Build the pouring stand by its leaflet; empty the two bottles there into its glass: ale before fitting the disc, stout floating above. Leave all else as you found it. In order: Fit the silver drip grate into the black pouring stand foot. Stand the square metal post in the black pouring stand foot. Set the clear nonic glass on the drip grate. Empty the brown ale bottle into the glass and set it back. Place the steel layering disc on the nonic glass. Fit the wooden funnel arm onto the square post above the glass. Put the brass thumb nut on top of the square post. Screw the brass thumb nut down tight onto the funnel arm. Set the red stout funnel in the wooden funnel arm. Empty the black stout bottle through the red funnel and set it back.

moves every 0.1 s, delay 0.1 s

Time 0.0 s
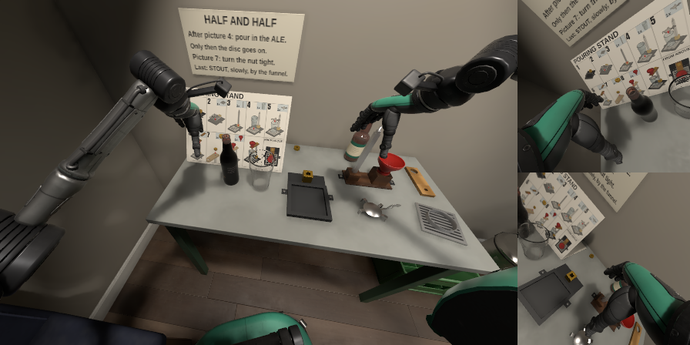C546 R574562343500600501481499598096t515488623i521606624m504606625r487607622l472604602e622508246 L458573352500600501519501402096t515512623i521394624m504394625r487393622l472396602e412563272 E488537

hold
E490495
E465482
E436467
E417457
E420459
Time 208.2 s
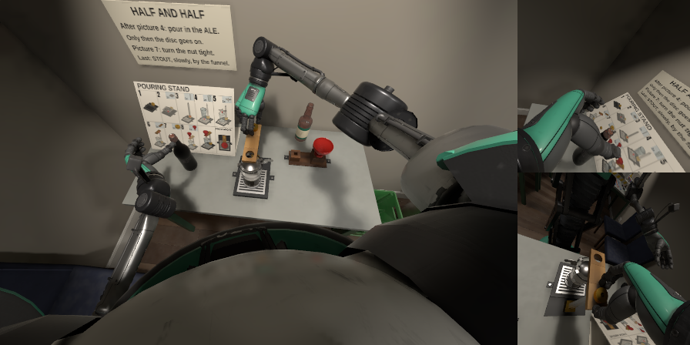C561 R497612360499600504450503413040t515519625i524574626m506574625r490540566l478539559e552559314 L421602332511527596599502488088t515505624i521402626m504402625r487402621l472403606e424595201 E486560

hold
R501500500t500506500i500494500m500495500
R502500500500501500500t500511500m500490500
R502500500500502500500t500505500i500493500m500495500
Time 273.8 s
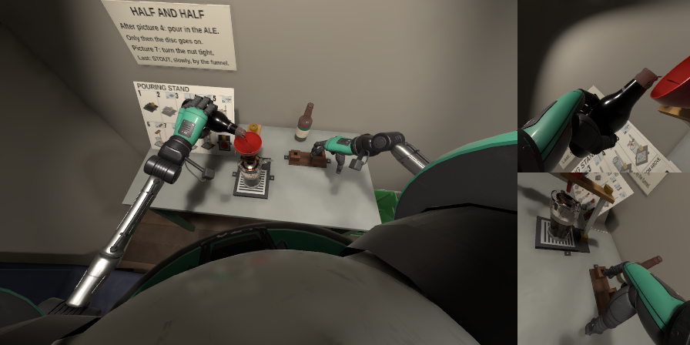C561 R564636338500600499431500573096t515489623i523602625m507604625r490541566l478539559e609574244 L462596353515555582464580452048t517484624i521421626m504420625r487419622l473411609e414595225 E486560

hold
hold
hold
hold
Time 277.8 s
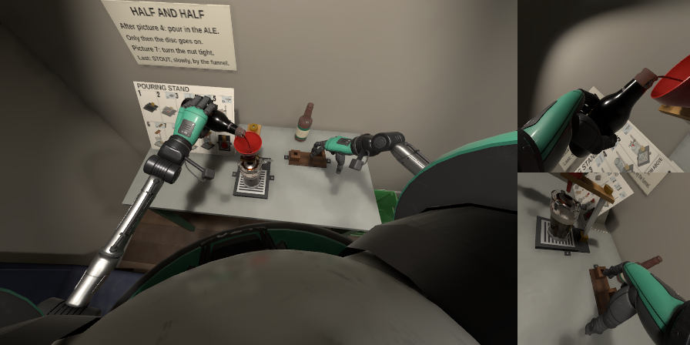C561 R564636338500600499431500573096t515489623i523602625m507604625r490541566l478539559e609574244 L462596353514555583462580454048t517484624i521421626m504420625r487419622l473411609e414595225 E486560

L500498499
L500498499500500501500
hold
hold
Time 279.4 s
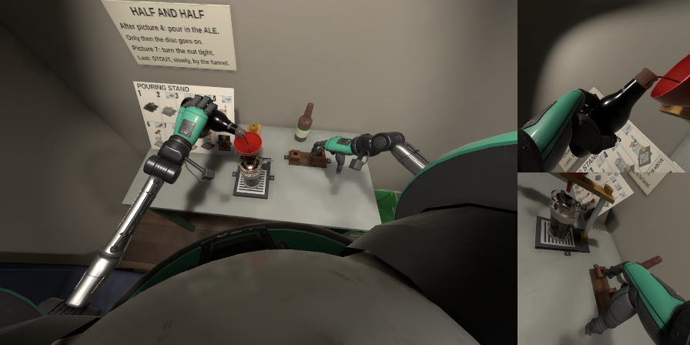C561 R564636338500600499431500573096t515489623i523602625m507604625r490541566l478539559e609574244 L462596353514554583462580454048t517484624i521421626m504420625r487419622l473411609e414595225 E486560

hold
hold
L501499499
L501499499501500500500
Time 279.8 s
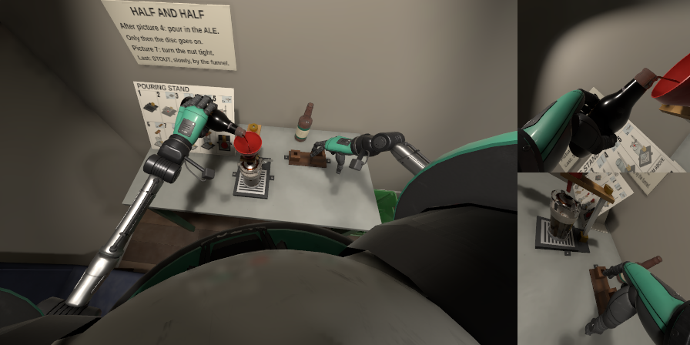C561 R564636338500600499431500573096t515489623i523602625m507604625r490541566l478539559e609574244 L462595353513554583461580454048t517484624i521421626m504420625r487419622l473411609e414595225 E486560

hold
hold
hold
hold
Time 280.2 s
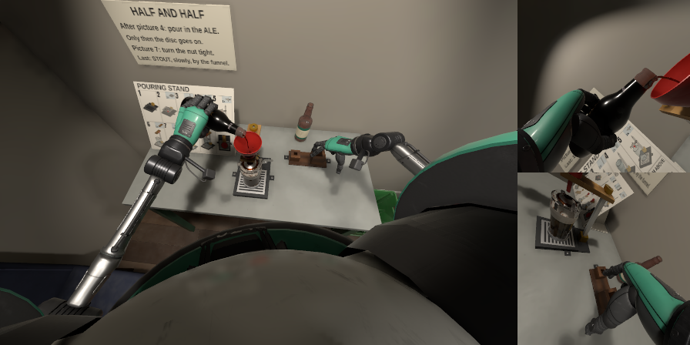C561 R564636338500600499431500573096t515489623i523602625m507604625r490541566l478539559e609574244 L462595353514554583461580455048t517484624i521421626m504420625r487419621l473411609e414595225 E486560

hold
L500498499500500501500
hold
hold
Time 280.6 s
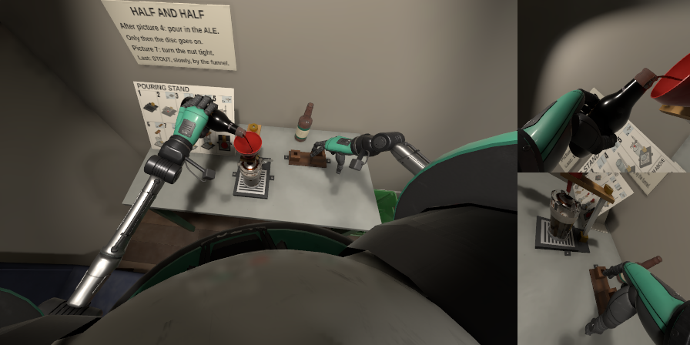C561 R564636338500600499431500573096t515489623i523602625m507604625r490541566l478539559e609574244 L462595353513554583461580455048t517484624i521421626m504420625r487419621l473411609e414595225 E486560

hold
hold
hold
hold
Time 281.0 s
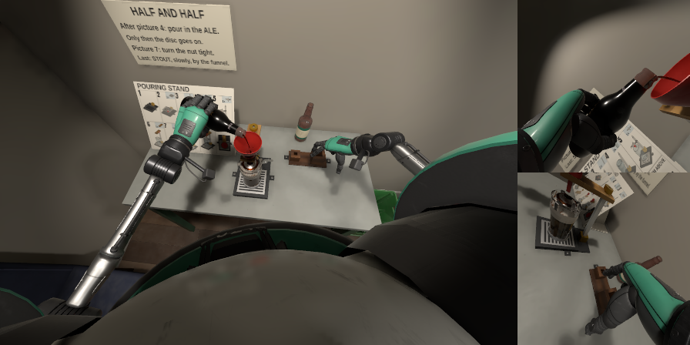C561 R564636338500600499431500573096t515489623i523602625m507604625r490541566l478539559e609574244 L462595353513554583460580455048t517484624i521421626m504420625r487419621l473411609e414595225 E486560

hold
hold
hold
hold
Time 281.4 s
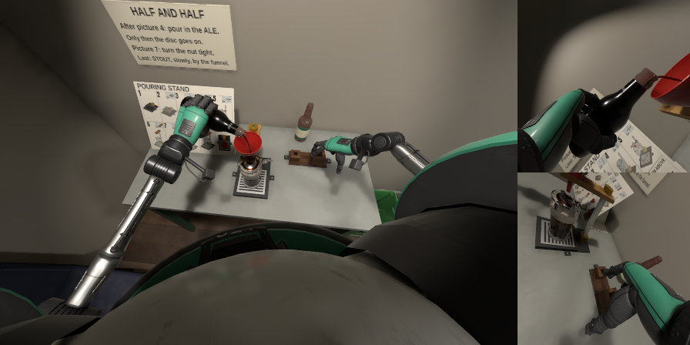C561 R564636338500600499431500573096t515489623i523602625m507604625r490541566l478539559e609574244 L462595353513554583460580455048t517484624i521421626m504420625r487419621l473411609e414595225 E486560

L500499500501500501500
hold
hold
hold
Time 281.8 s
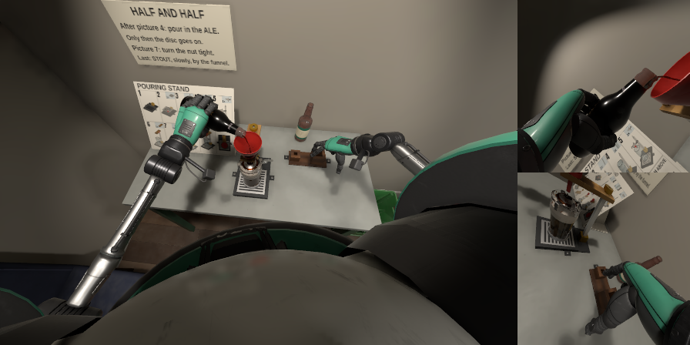C561 R564636338500600499431500573096t515489623i523602625m507604625r490541566l478539559e609574244 L462595353513553584460580455048t517484624i521421626m504420625r487419621l473411609e414595225 E486560

L500498499
hold
hold
hold
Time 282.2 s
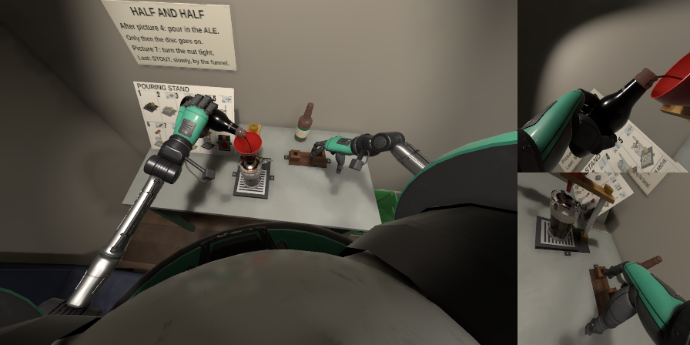C561 R564636338500600499431500573096t515489623i523602625m507604625r490541566l478539559e609574244 L462595353513553584460580455048t517484624i521421626m504420625r487419621l473411609e414595225 E486560

hold
hold
hold
L500499500500500501500
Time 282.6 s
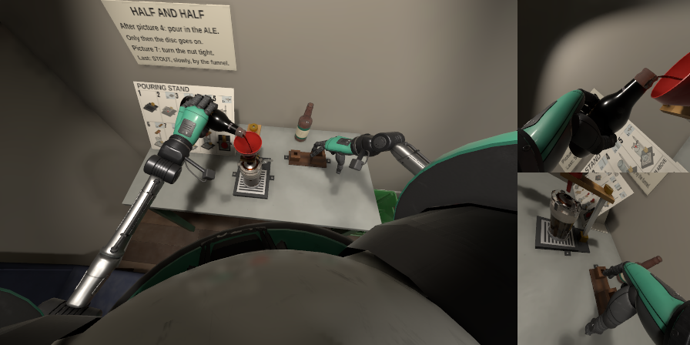C561 R564636338500600499431500573096t515489623i523602625m507604625r490541566l478539559e609574244 L462595353513553584460580455048t517484624i521421626m504420625r487419621l473411609e414595225 E486560

hold
hold
hold
hold
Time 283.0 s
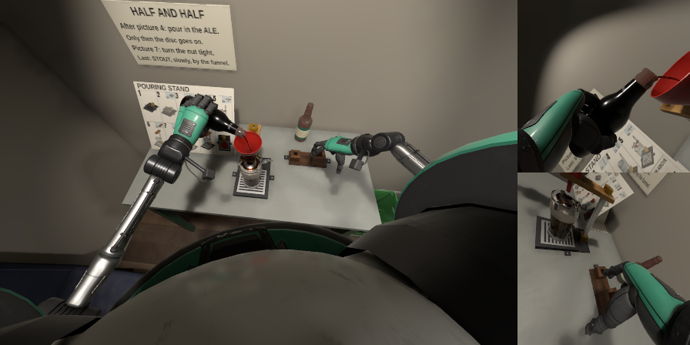C561 R564636338500600499431500573096t515489623i523602625m507604625r490541566l478539559e609574244 L462595353512553584459580455048t517484624i521421626m504420625r487419621l473411609e414595225 E486560

L500498499
hold
hold
hold
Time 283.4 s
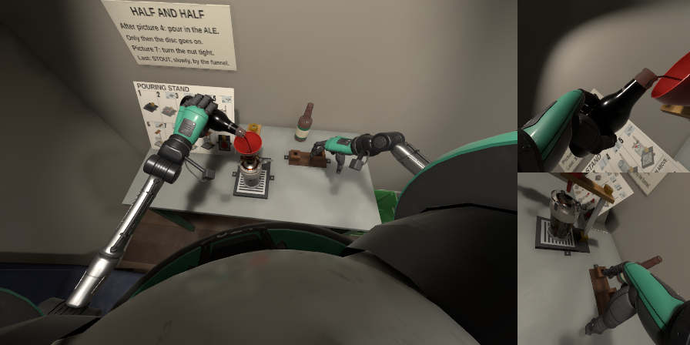C561 R564636338500600499431500573096t515489623i523602625m507604625r490541566l478539559e609574244 L462595353512553584459580455048t517484624i521421626m504420625r487419621l473411609e414595225 E486560

hold
L500499500501500501500
hold
hold
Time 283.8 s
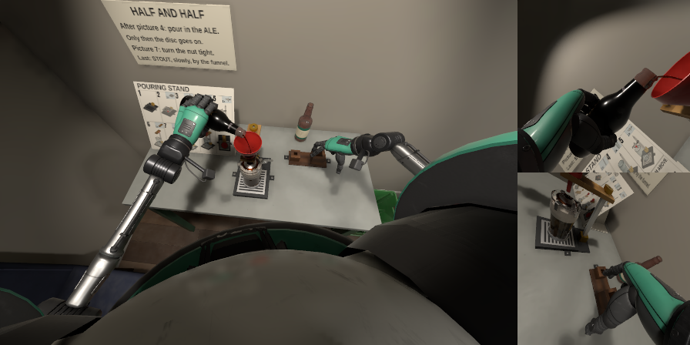C561 R564636338500600499431500573096t515489623i523602625m507604625r490541566l478539559e609574244 L462595353512553584459580456048t517484624i521421626m504420625r487419621l473411609e414595225 E486560

hold
hold
hold
hold
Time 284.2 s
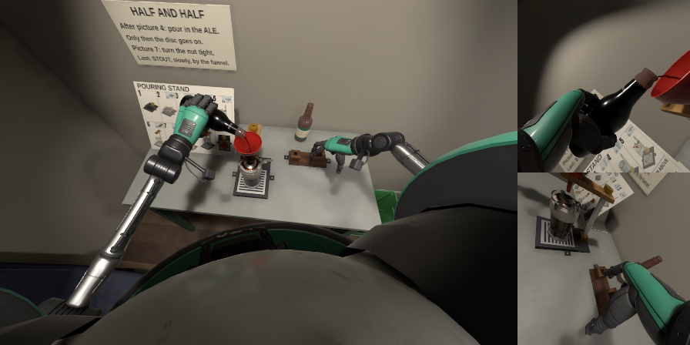C561 R564636338500600499431500573096t515489623i523602625m507604625r490541566l478539559e609574244 L462595353512553584458580456048t517484624i521421626m504420625r487419621l473411609e414595225 E486560

hold
L500498499
hold
hold
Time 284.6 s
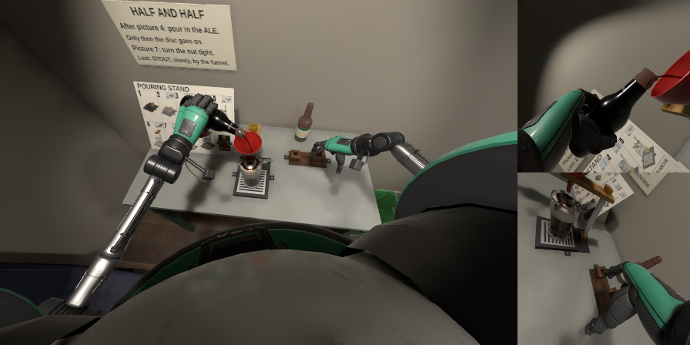C561 R564636338500600499431500573096t515489623i523602625m507604625r490541566l478539559e609574244 L462594353512553584458580456048t517484624i521421626m504420625r487419621l473411609e414595225 E486560

hold
hold
L500499500
hold
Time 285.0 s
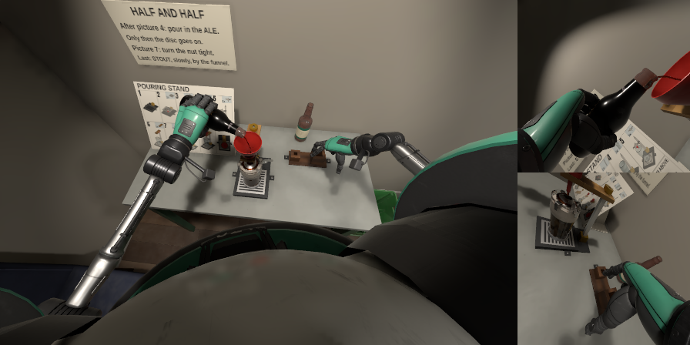C561 R564636338500600499431500573096t515489623i523602625m507604625r490541566l478539559e609574244 L462594353512553584458580456048t517484624i521421626m504420625r487419621l473411609e414595225 E486560

hold
L500499500500500501500
hold
hold
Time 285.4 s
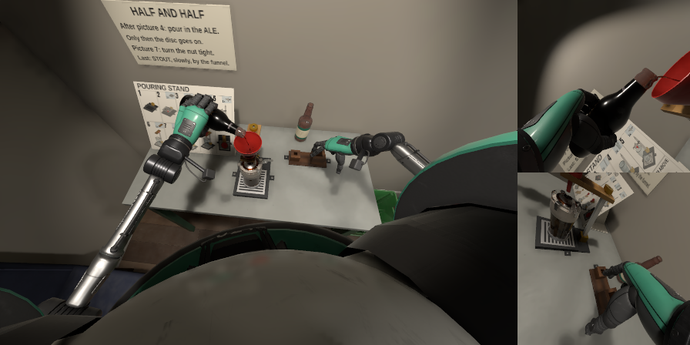C561 R564636338500600499431500573096t515489623i523602625m507604625r490541566l478539559e609574244 L462594353512553584458579456048t517484624i521421626m504420625r487419621l473411609e414595225 E486560

L500499499
hold
hold
hold
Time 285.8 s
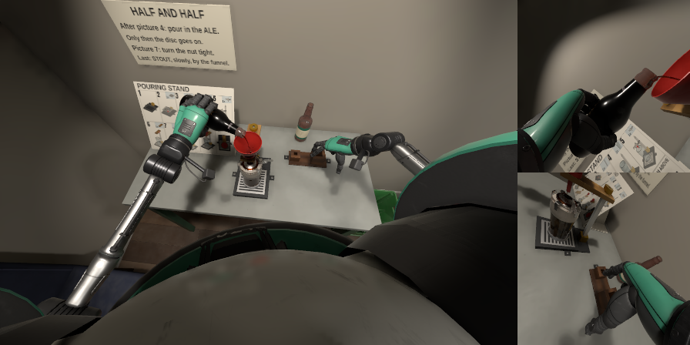C561 R564636338500600499431500573096t515489623i523602625m507604625r490541566l478539559e609574244 L462594353511553584458579456048t517484624i521421626m504420625r487419621l473411609e414595225 E486560

L500499500501500500500
hold
L500499499
L500498499500500501500
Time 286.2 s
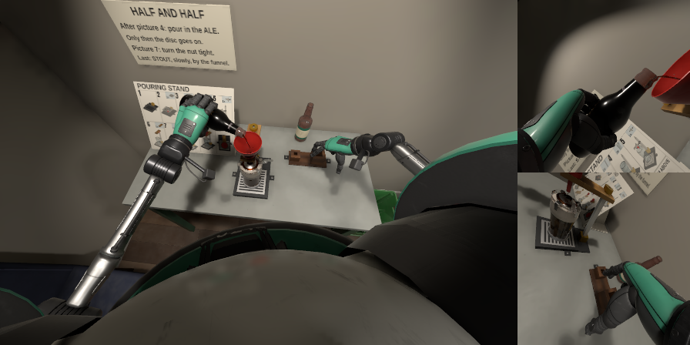C561 R564636338500600499431500573096t515489623i523602625m507604625r490541566l478539559e609574244 L462594353511552585458580457048t517484624i521421626m504420625r487419621l473411609e414595225 E486560

hold
hold
hold
L501499500500500501500
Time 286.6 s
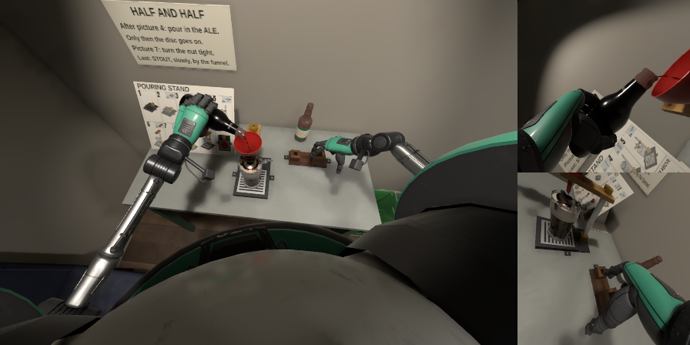C561 R564636338500600499431500573096t515489623i523602625m507604625r490541566l478539559e609574244 L462594353511552585457579457048t517484624i521421626m504420625r487419621l473411609e414595225 E486560

hold
L500498499501500501500
L500498499
hold
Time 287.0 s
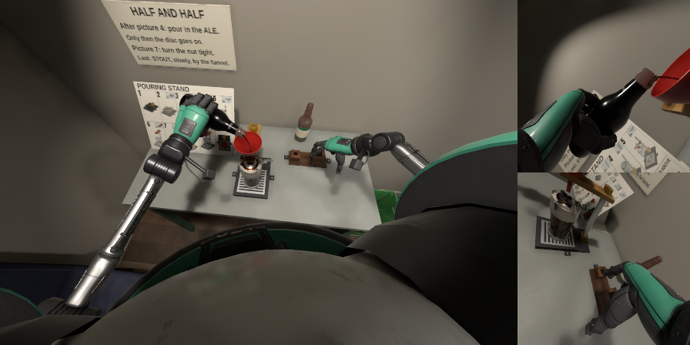C561 R564636338500600499431500573096t515489623i523602625m507604625r490541566l478539559e609574244 L462594353510552585456579457048t517484624i521421626m504420625r487419621l473411609e414595225 E486560

hold
L500498500500500501500
hold
hold
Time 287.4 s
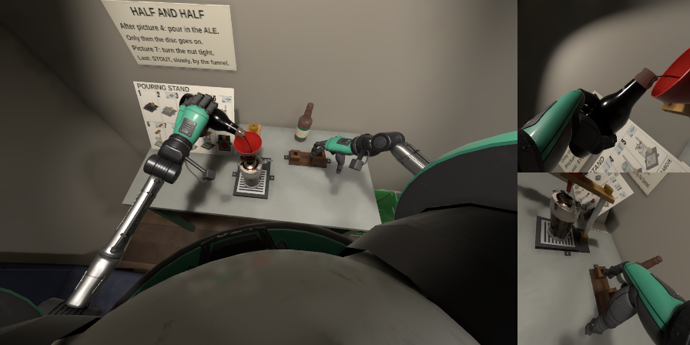C561 R564636338500600499431500573096t515489623i523602625m507604625r490541566l478539559e609574244 L462594353510551585456579457048t517484624i521421626m504420625r487419621l473411609e414595225 E486560

hold
L500499499501500501500
hold
hold
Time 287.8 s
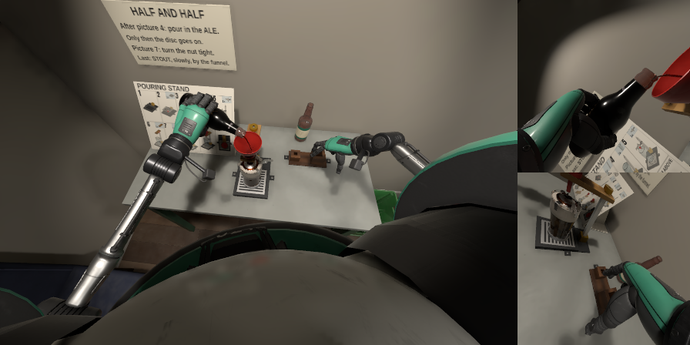C561 R564636338500600499431500573096t515489623i523602625m507604625r490541566l478539559e609574244 L462593353510551585455579458048t517484624i521421626m504420625r487419621l473411609e414595225 E486560

L500498500
hold
L500498499501500501500
hold
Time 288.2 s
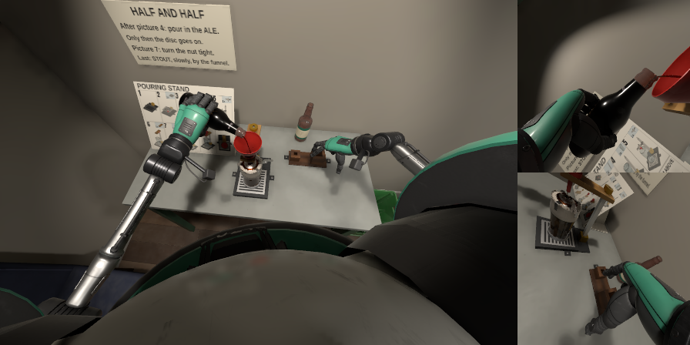C561 R564636338500600499431500573096t515489623i523602625m507604625r490541566l478539559e609574244 L462593353509551586455579458048t517484624i521421626m504420625r487419621l473411609e414595225 E486560

hold
hold
L501498500
L501498500500500501500
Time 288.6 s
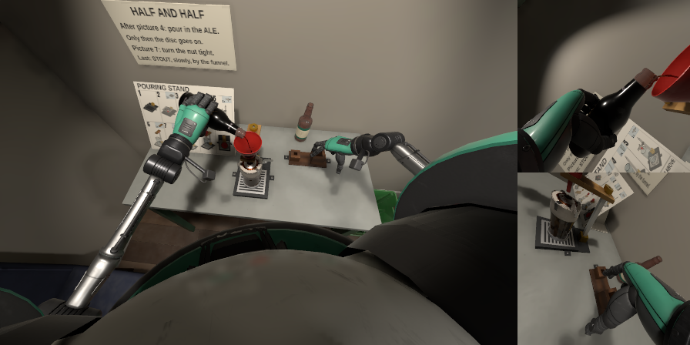C561 R564636338500600499431500573096t515489623i523602625m507604625r490541566l478539559e609574244 L462593353509550586454579459048t517484624i521421626m504420625r487419621l473411609e414595225 E486560

hold
hold
hold
L500498499501500501500
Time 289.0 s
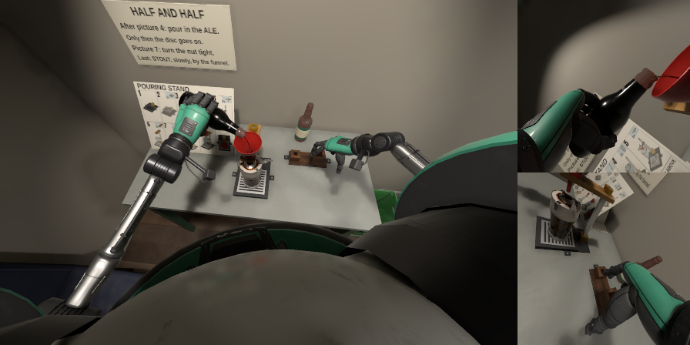C561 R564636338500600499431500573096t515489623i523602625m507604625r490541566l478539559e609574244 L463593353508550586453578459048t517484624i521421626m504420625r487419621l473411609e414595225 E486560

hold
hold
L500499500
hold
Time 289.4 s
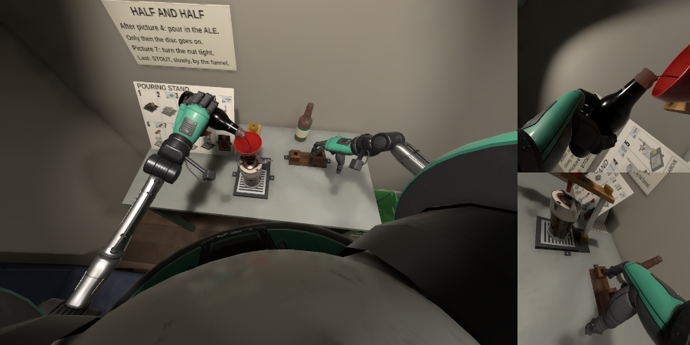C561 R564636338500600499431500573096t515489623i523602625m507604625r490541566l478539559e609574244 L463592352508549587453578460048t517484624i521421626m504420625r487419621l473411609e414595225 E486560

L500499500500500501500
hold
L500498499
L500498499501500501500
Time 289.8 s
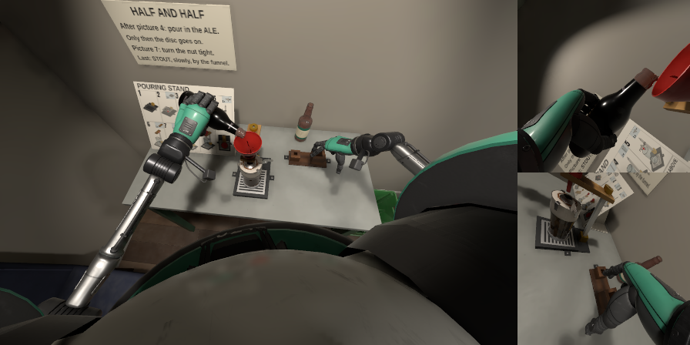C561 R564636338500600499431500573096t515489623i523602625m507604625r490541566l478539559e609574244 L463592353508550587452578460048t517484624i521421626m504420625r487419621l473411609e414595225 E486560

hold
L500499500
hold
hold
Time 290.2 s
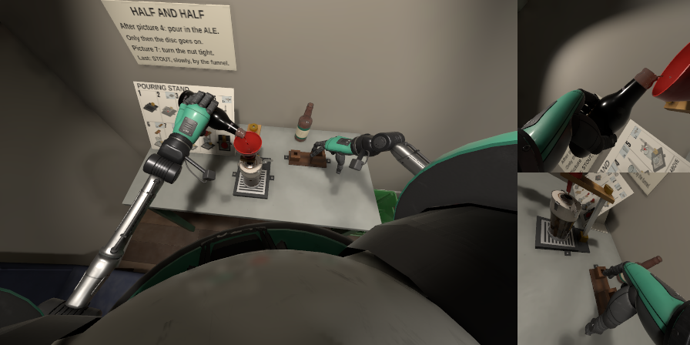C561 R564636338500600499431500573096t515489623i523602625m507604625r490541566l478539559e609574244 L463592352507549587452578460048t517484624i521421626m504420625r487419621l473411609e414595225 E486560

L500498500500500501500
hold
L500498499501500501500
L501499499
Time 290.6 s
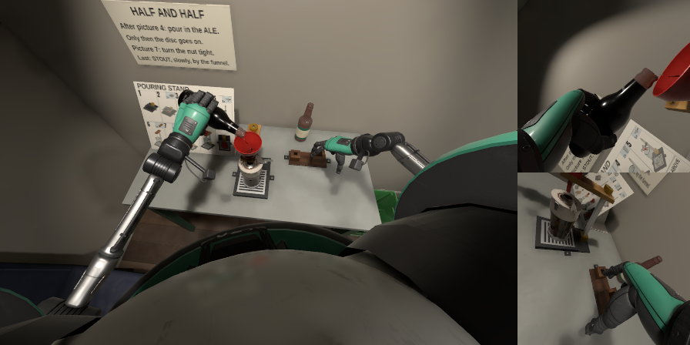C561 R564636338500600499431500573096t515489623i523602625m507604625r490541566l478539559e609574244 L462591353507549587451578460048t517484624i521421626m504420625r487419621l473411609e414595225 E486560

L501498499501500501500
L501497499501500502500
hold
hold
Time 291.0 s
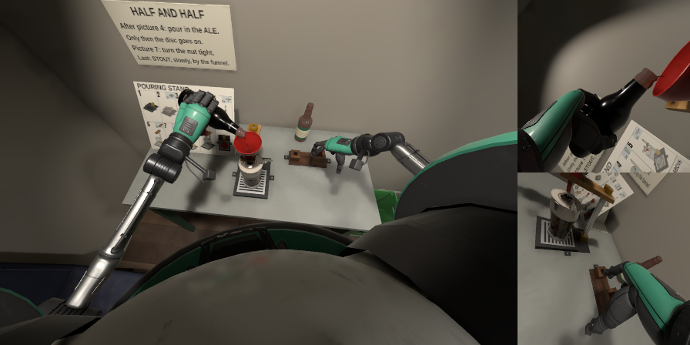C561 R564636338500600499431500573096t515489623i523602625m507604625r490541566l478539559e609574244 L463591352506548588450577461048t517484624i521421626m504420625r487419621l473411609e414595225 E486560

hold
hold
hold
L500498500501500501500
